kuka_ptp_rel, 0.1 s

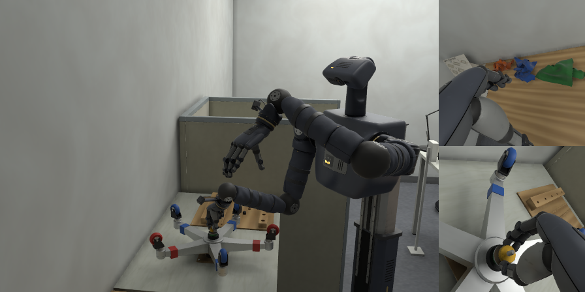R joints 9 4 -1 105 -36 -112 80, 444 -342 880, 0 0 -100, -6 -100 0, 21, tips 15 28 124, 25 64 125, 7 63 125, -10 43 56, -22 42 51. L joints 103 32 -73 103 71 -98 66, 547 96 1279, 0 0 -100, -100 0 0, 96, tips 15 12 123, 21 -106 124, 4 -106 125, -13 -107 122, -28 -104 102. Torso joints 791. Base. Camera 1133 1150 1672, -42 -87 -26, -90 43 0

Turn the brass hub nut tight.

R: GRIP(6.2)
R: SET_thumb({thumb_x -2.3, thumb_y -14.3, thumb_z 4.6})
R: SET_index({index_x 1.4, index_y 7.9, index_z 2.6})
R: SET_middle({middle_x 0.1, middle_y 6.0, middle_z 2.1})
